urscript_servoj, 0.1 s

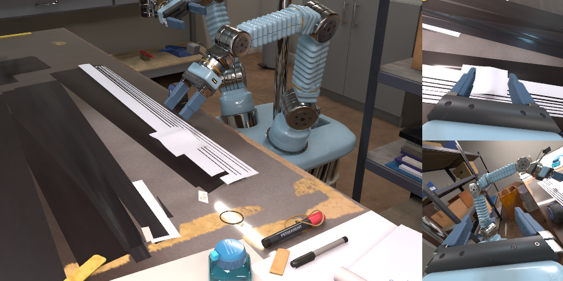R joints -50 -8 -38 107 61 88 103, 320 -59 213, -25 96 -7, 92 22 -31, 94. L joints -25 4 -30 92 -13 35 173, 602 334 83, 74 -2 -67, -3 -100 0, 72. Torso joints 255. Camera 1118 1307 528, -48 -76 -44, -84 54 -2
servoj([-0.8800, -0.1408, -0.6688, 1.8685, 1.0732, 1.5394, 1.7907]) # right
rq_move(0) # right
servoj([-0.4447, 0.0657, -0.5247, 1.6084, -0.2215, 0.6193, 3.0145]) # left
rq_move(59) # left
set_torso([0.255])

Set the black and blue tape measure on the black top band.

servoj([-0.9129, 0.0637, -0.9868, 1.6347, -0.2107, 0.6176, 3.0270]) # left
rq_move(43) # left
